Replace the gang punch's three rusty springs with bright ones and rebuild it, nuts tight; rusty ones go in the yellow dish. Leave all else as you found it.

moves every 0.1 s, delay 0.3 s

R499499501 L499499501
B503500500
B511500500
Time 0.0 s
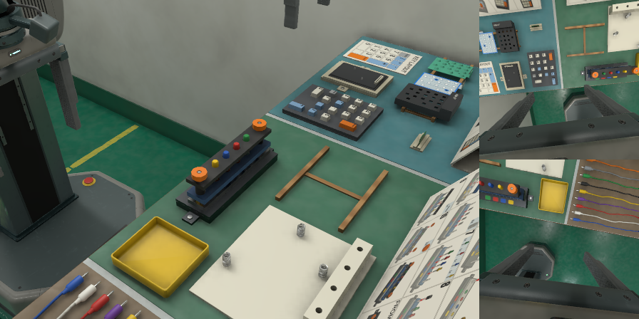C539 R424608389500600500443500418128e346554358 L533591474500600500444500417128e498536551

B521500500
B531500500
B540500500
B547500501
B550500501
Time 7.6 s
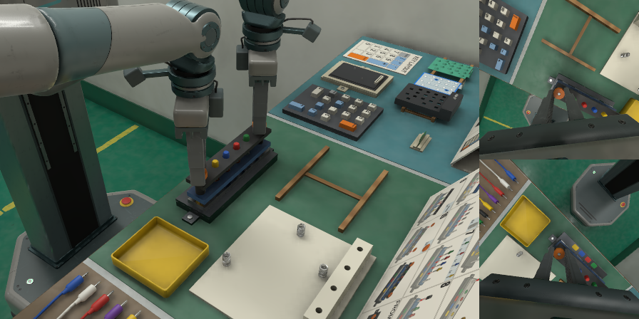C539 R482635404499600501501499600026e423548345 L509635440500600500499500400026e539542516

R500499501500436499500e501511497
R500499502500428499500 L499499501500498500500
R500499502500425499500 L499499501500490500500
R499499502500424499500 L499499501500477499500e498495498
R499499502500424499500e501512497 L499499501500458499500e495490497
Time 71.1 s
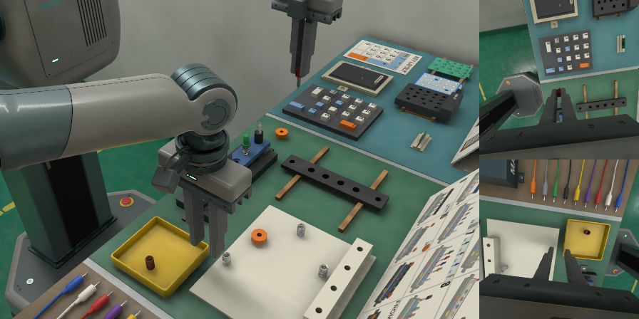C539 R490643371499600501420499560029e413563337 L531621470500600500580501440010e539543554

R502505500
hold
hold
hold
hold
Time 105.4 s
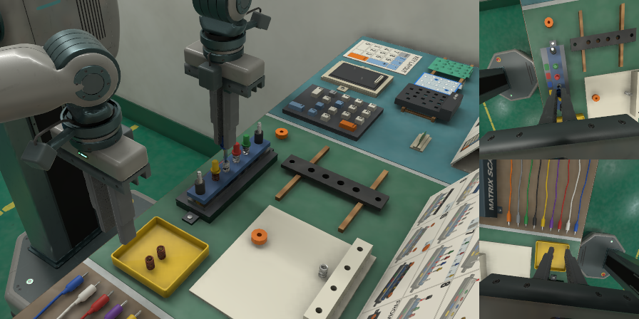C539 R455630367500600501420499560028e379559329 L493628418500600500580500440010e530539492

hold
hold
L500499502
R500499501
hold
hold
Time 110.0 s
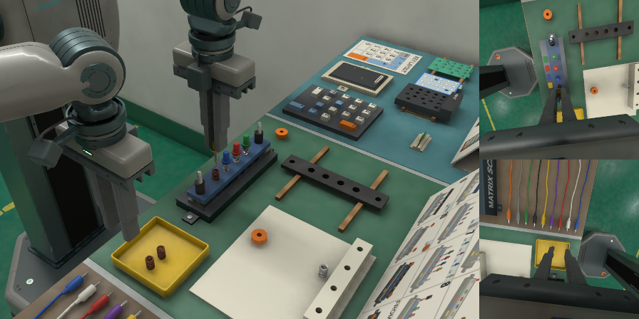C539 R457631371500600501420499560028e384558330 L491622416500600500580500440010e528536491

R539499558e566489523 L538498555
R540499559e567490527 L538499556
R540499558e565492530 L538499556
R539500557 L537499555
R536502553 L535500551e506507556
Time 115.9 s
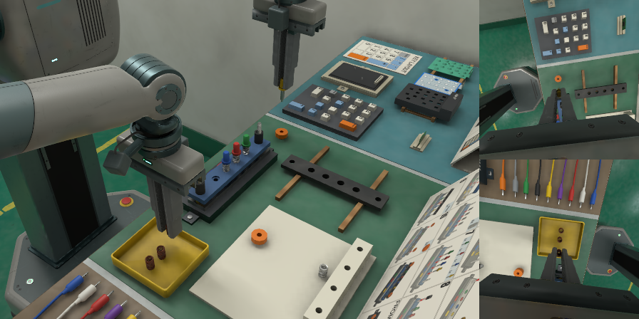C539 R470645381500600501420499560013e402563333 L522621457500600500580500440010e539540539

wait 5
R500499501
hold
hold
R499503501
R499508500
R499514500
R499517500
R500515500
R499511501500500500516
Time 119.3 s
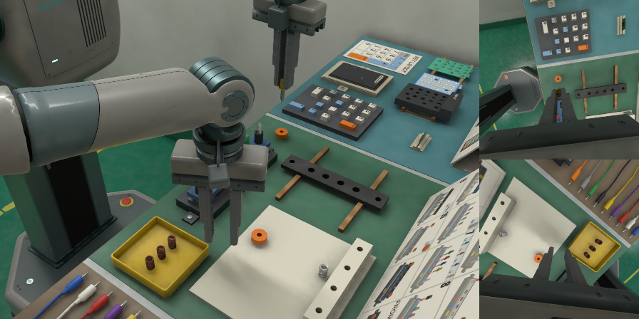C539 R496643374500600501400500504029e418565339 L522621457500600500580500440010e539540539

R535499492499475499500
R535499492499475499500
R535499492500476499500
R534499492500476499500
R534500493500476499500
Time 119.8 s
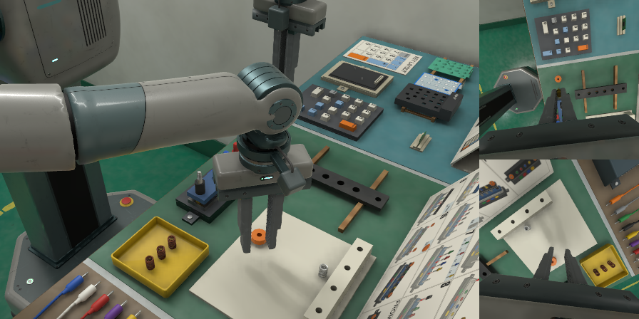C539 R509643371499600500404499473029e429566345 L522621457500600500580500440010e539540539

R534499492499475499500
R534499492499475499500
R533500492499476499500
R528502494500479499500
R521505495500483500500
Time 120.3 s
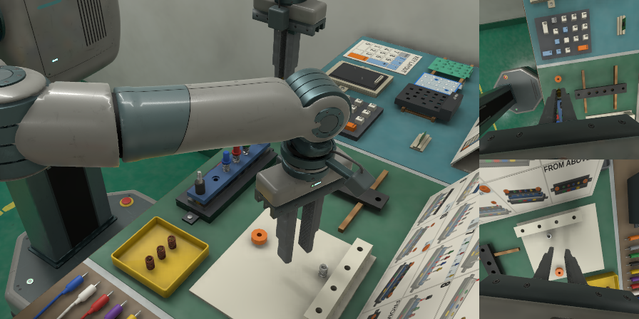C539 R523643367499600501418500442029e439569352 L522621457500600500580500440010e539540539

R513506497500489500500
R506507498499494499500
R502505500
hold
hold
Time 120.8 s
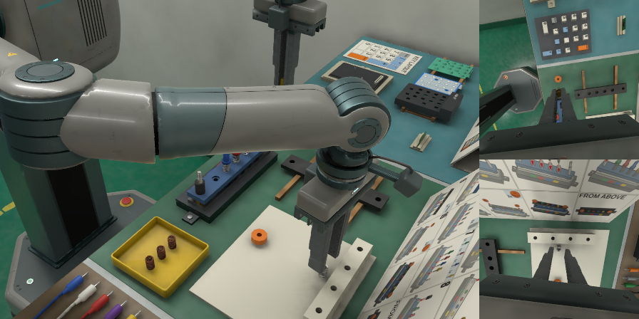C539 R532645365499600501433500426029e447571359 L522621457500600500580500440010e539540539

R499500500500500500500
hold
hold
R499499500
hold
hold
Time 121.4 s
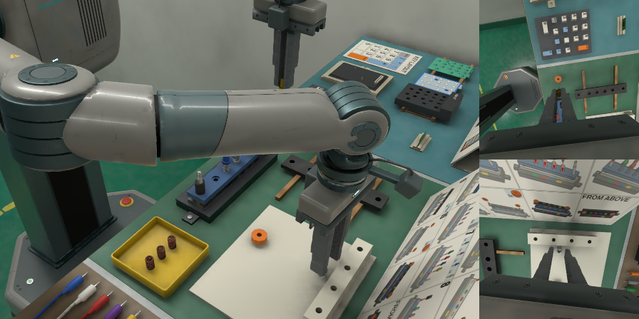C539 R532646365500600500434500425029e447572359 L522621457500600500580500440010e539540540

hold
hold
R498499500
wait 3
R498504500
R498510501
R497514501
R498514500
R498510500
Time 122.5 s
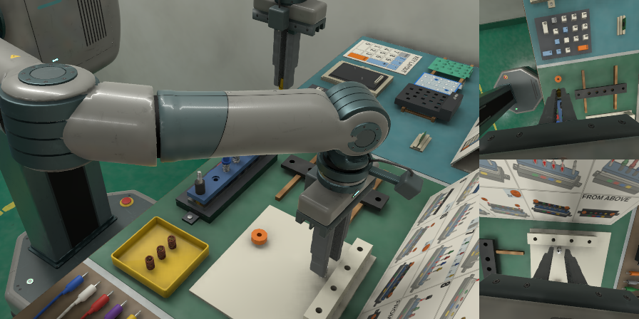C539 R532647365500600500433500425029e447573358 L522621457500600500580500440010e539540539

hold
hold
R499499500500500500471
R499499500
hold
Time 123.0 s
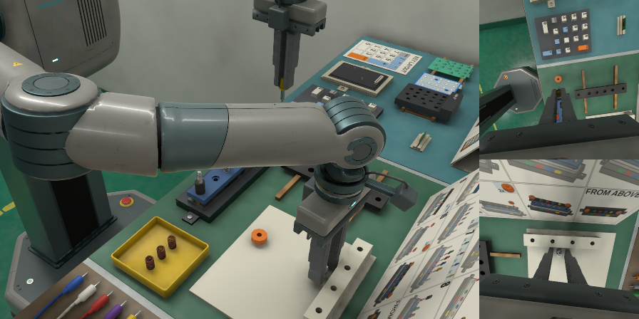C539 R531652365500600500433500425029e447575358 L522621457500600500580500440010e539540539

hold
R499498501
R499492500
R498485501
R497476502500501500500
R494470504500504500500
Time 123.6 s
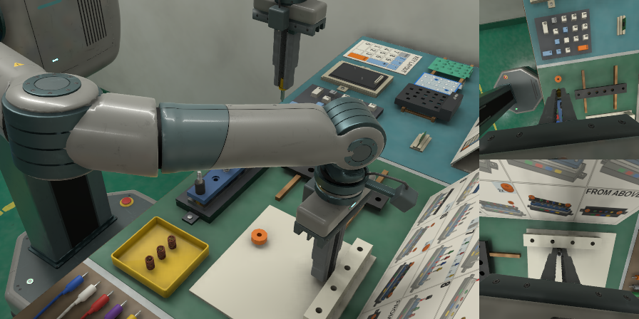C539 R532652365499600500433500425012e447575358 L522621457500600500580500440010e539540539

R488472511500510500500
R482479518500517500500
R477485524500522500500e488487490
R474488526500524500500e486488489
R473489527501525500500e487487490
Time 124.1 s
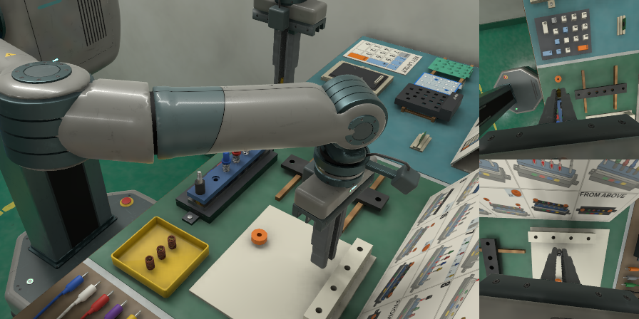C539 R530643367500600500429500430012e444569356 L522621457500600500580500440010e539540539

R473489527501525500500
R473489527501525501500
R473489527501525501500
R473489527501525501500
R473489527501525500500
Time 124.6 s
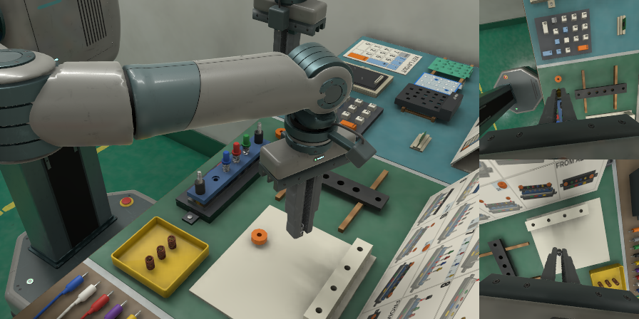C539 R520638377500600500410500457012e438563352 L522621457500600500580500440010e539540539

R473489527500525500500
R473488527500525500500
R473489527500525501500
R473489527501525501500
R474489527501525501500
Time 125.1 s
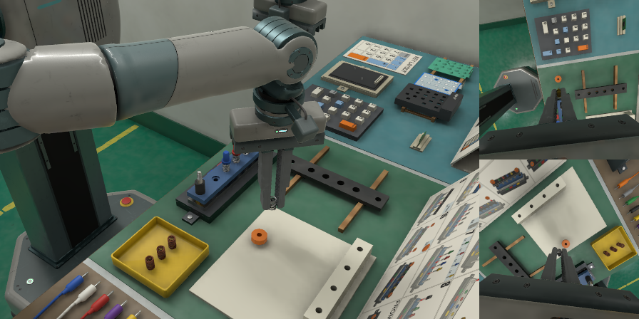C539 R510634388500600500400500490012e434559349 L522621457500600500580500440010e539540539

R473489527501525500500
R473490527500525500500e496486501
R473491527500525500500e497486502
R473494528500525500500e499486504
R473498527500525501500e501490504
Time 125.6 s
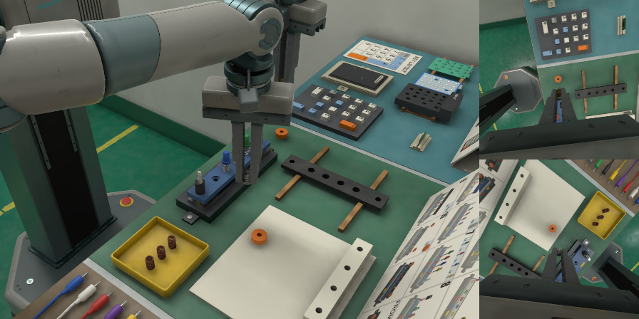C539 R499629400500600500404500528012e432554349 L522621457500600500580500440010e539540539

R476507524501521501500e502496503
R480517520501516500500
R487526513501510500500
R492531507
R496526503
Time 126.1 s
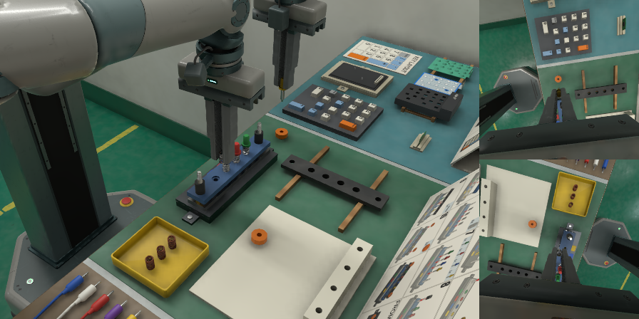C539 R490630410500600500417500556012e431549350 L522621457500600500580500440010e539540539

R498518501500500500500
R499509501
hold
hold
hold
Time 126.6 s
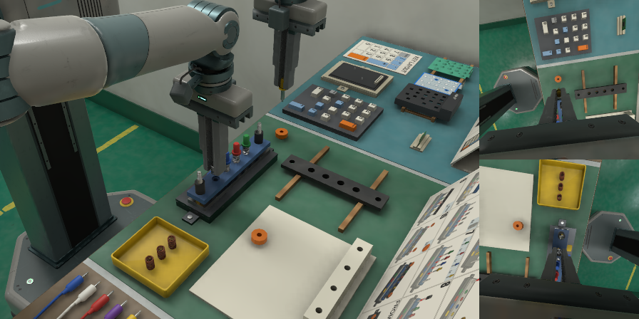C539 R488640412500600501420499560012e433555350 L522621457500600500580500440010e539540539

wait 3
R499501500
R500502500
R500504500
R500504501
R499504501
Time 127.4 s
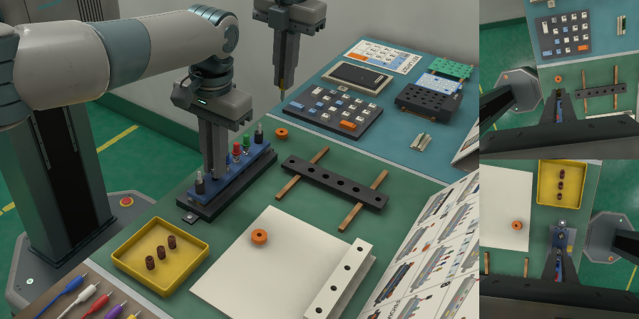C539 R488640412500600500420499560012e433555350 L522621457500600500580500440010e539540539

R499504500
R499503500
hold
hold
hold
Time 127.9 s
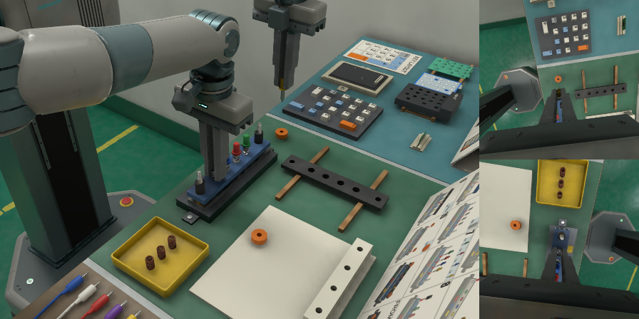C539 R488642412500600500420499560012e434556350 L522621457500600500580500440010e539540539

R499499500500500500516
hold
hold
hold
R499498500
R499493500
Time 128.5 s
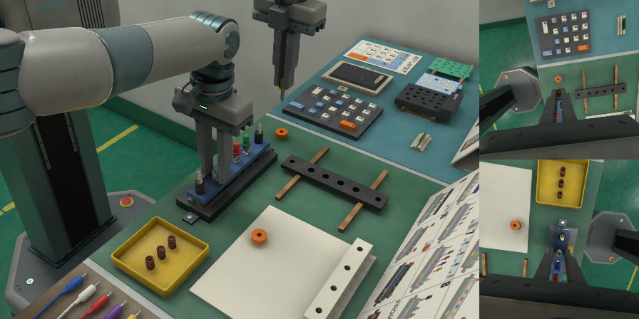C539 R488643412499600500420499560028e434557350 L522621457500600500580500440010e539540539

R498486500 L498499499
R497475498 L495499496
R494466493 L491499490
R486468482 L484499480
R477476469e465488480 L477499469
R468486457e453496472 L469499459
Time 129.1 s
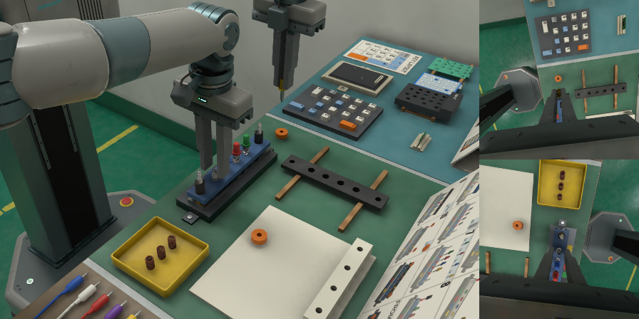C539 R488636412500600500420499560028e432553350 L521621456500600500580500440010e539540538

R462494449e445501469 L464499452
R459498445e440506469 L461499448
R458499444e437508471 L460499447
R458499444e435510474 L460499447
R458499445e434511477 L461499448
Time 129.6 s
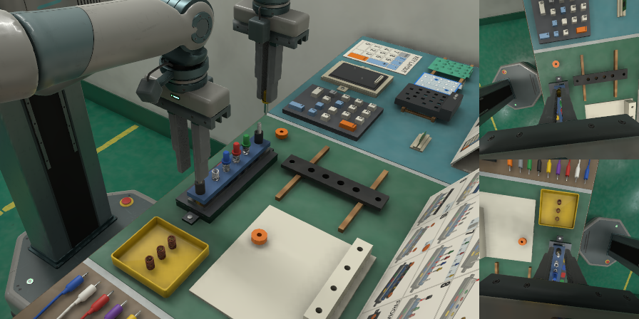C539 R476630396500600501420500560028e413551340 L510621441500600500580500440010e537537519

R461499448e438511482 L462500449
R464499453 L464501452
R472499464 L470509461
R480499475 L478516472
R489499486 L487520484
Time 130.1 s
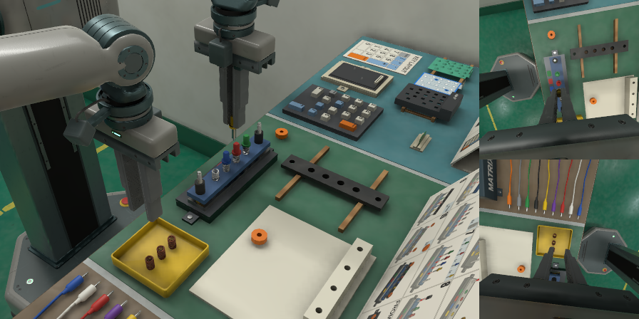C539 R459630372500600501420500560028e387555331 L493621418500600501580500440010e530536495

L494518494
L498512499
hold
hold
hold
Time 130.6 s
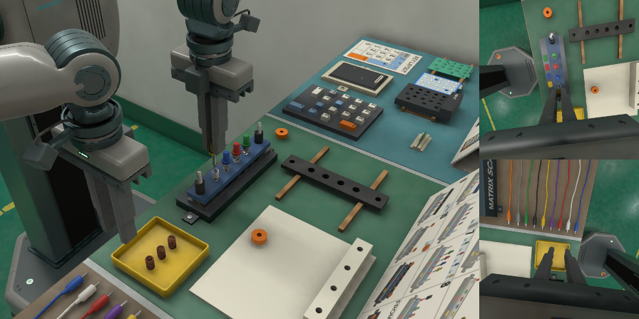C539 R455630367500600501420499560028e379557330 L488628412500600500580500440010e527539485

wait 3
R500499502
R501499503 L501499502e499498499
hold
hold
L500499502
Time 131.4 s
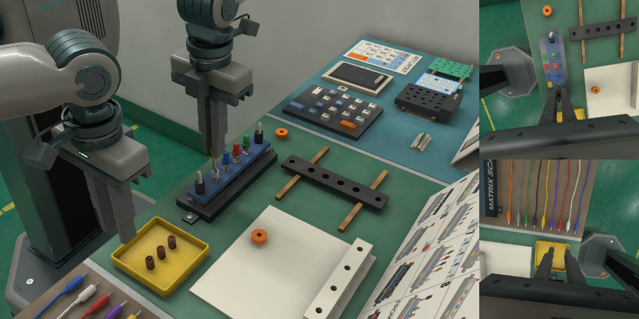C539 R455630367500600501420499560028e379556330 L488628412500600500580500440010e527540485

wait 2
L500505502
L500511502
L500519502
L499522501
L499521501
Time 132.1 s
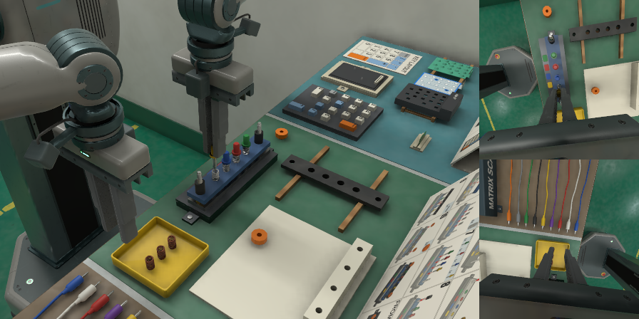C539 R455630368500600501420499560028e380556330 L489630413500600500580500440010e527540485

L499516501
hold
hold
hold
L500500501
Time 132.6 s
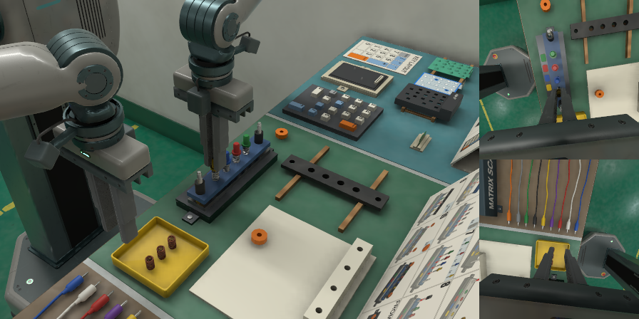C539 R455630368500600501420499560028e380556330 L488637413500600500580500440010e528544484

hold
hold
L500500501500500500518
hold
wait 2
L500495501
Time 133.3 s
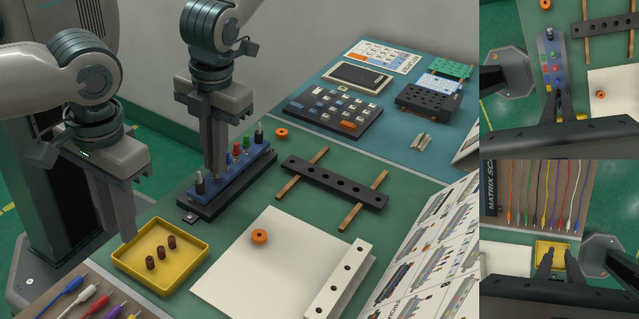C539 R455630368500600501420499560028e380556330 L488638413500600500580500440028e528544483

L500489502
L505484502500503500500
L513482503500509500500
L521484504500515500500
L526488505500520500500
L530493505500523500500
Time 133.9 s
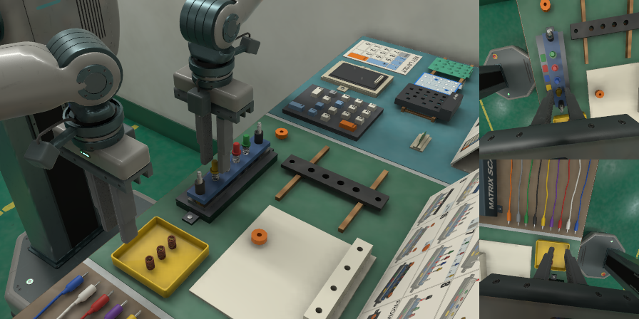C539 R455630368500600501420499560028e380556330 L490634413500600500578500438028e528543485

L531498505500525500500
L531501505500525500528
L531503506500525500500e509511512
L531505506500525500500
L531506506500526499500
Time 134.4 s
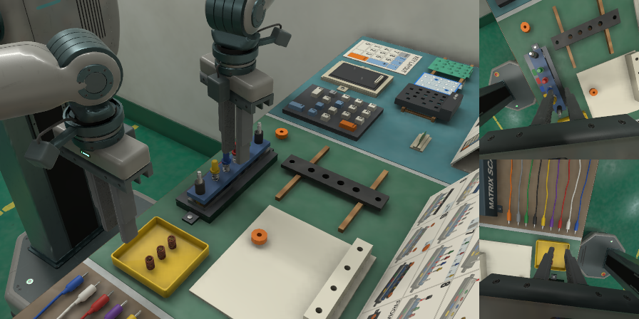C539 R455630368500600501420499560028e380556330 L500631414500600500558500419031e532546491

L530507505500526499500
L530508505499525499500
L530508505500525500500
L530508505500525500500
L531508505500525500500
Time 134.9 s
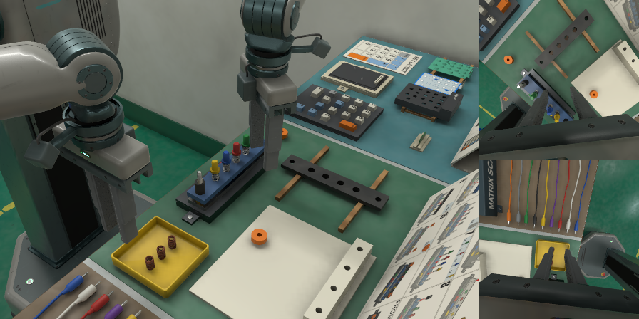C539 R455630368500600501420499560028e380556330 L513634415500600500526500403056e536551496

L530509506500525500500
L530509506500525500500
L531508506499525499500
L531508505499526499500
L531508505499526499500
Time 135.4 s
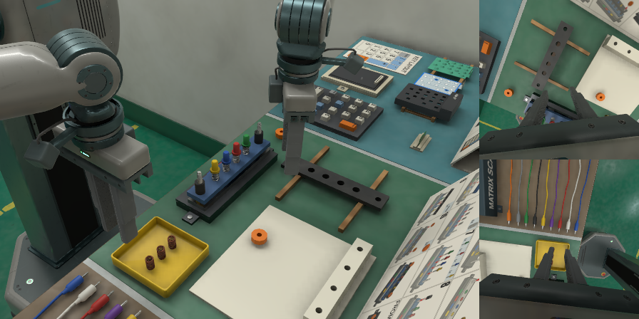C539 R455630368500600501420499560028e379556330 L525637416499600501492501400056e539556500

L530508505500526500500
L530509505500525500500
L527511505500522500500e502512501
L522516504500517499500e501510499
L515518504500512499500e501511498
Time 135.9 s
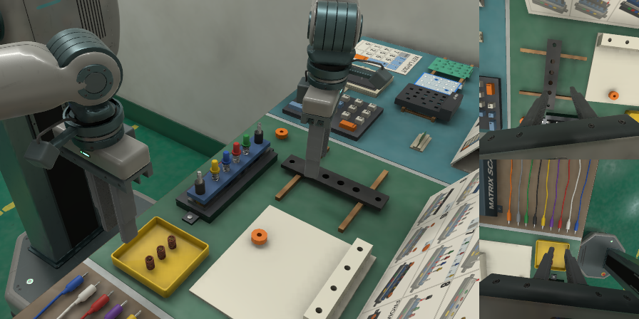C539 R455630368500600501420499560028e379556330 L538641418499600500454500411056e540562503

L509515502
L503510501
L501505501
hold
hold
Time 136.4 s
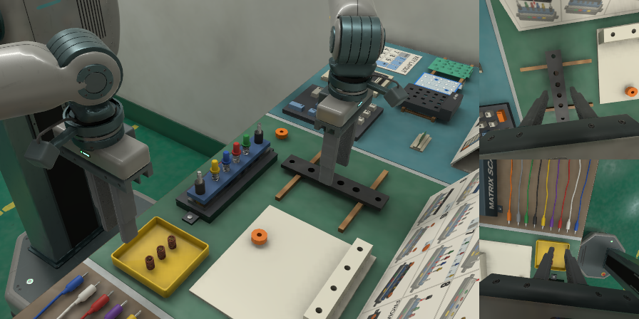C539 R455630368500600501420499560028e379556330 L545648419500600500440500420056e541565503

hold
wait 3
L499505502
L499510502
L499514502
L499514502
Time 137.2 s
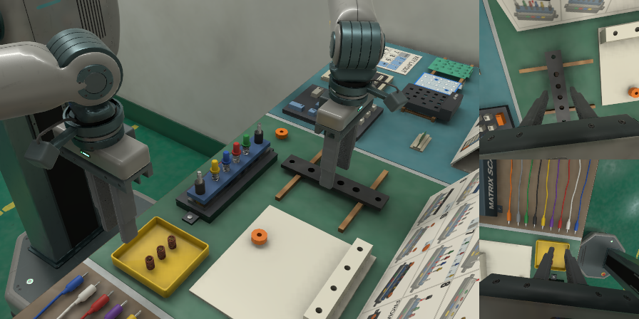C539 R455630368500600501420499560028e379556330 L545649419500600500440500420056e541566503

L499509501
L499505501
hold
L500500501500499500460
L500499501500499500460
